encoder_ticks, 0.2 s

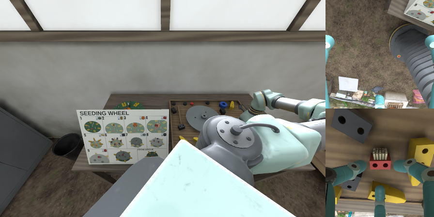R joints 88 136 -116 93 -113 81 -82, -63 -663 864, -8 8 -99, -96 -28 6, 49, tips 0 -32 147, 29 16 146, -28 16 146. L joints 118 35 -94 90 -113 127 -79, 497 189 1209, 0 0 -100, 0 -100 0, 142, tips 0 82 147, 71 -41 147, -71 -41 147. Torso joints 408. Base. Head -50 46. Camera 75 -64 1444, 45 -53 -72, -77 -64 0
3046,3595,727,3109,761,2974,1110,49,0,-32,147,29,16,146,-28,16,146,3385,2443,980,3068,768,3496,1152,142,0,82,147,71,-41,147,-71,-41,147,408,0,0,2048,1479,2571

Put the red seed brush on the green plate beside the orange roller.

3046,3596,727,3109,761,2974,1110,40,0,-27,147,25,14,146,-24,13,146,3385,2444,980,3069,768,3496,1152,142,0,82,147,71,-41,147,-71,-41,147,408,0,0,2048,1479,2571
